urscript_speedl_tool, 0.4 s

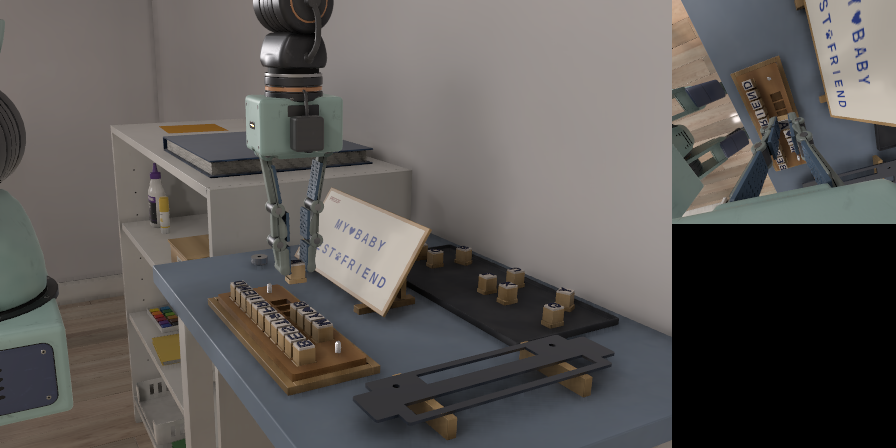R -46 244 757, 0 100 0, 92 0 40, 17. Base. Camera 333, 0 26 96, 100 0 0

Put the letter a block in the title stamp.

speedl(in_tool([0.000, -0.010, 0.075, 0.00, 0.00, -0.12]), a=5)
rq_move(238)
set_base([0.000, 0.000, 0.000])
